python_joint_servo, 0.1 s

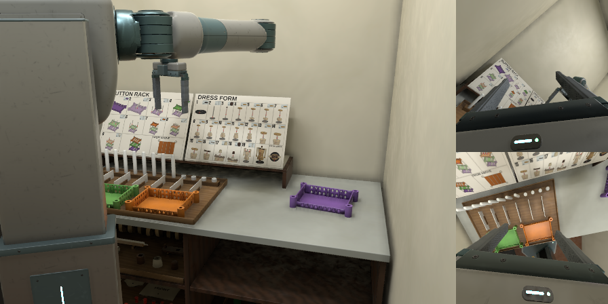R joints 88 60 -88 120 -91 91 -69, 513 -317 340, -1 0 -100, -78 -63 1, 128. L joints -9 21 -24 122 -20 9 94, 526 72 346, 74 -56 37, -57 -25 78, 128. Torso joints 831. Base. Camera -1023 -166 624, 93 -22 -28, -23 -97 0
right.servo_j([1.529, 1.053, -1.535, 2.094, -1.584, 1.581, -1.208])
right.gripper.move(0.128)
left.servo_j([-0.150, 0.361, -0.413, 2.123, -0.344, 0.156, 1.637])
left.gripper.move(0.128)
torso.move(0.831)
base.move(0.000, 0.000, 0.000)

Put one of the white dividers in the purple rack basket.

right.servo_j([1.529, 1.048, -1.535, 2.090, -1.584, 1.580, -1.206])
left.servo_j([-0.150, 0.360, -0.409, 2.119, -0.341, 0.160, 1.639])
base.move(0.000, -0.001, 0.000)
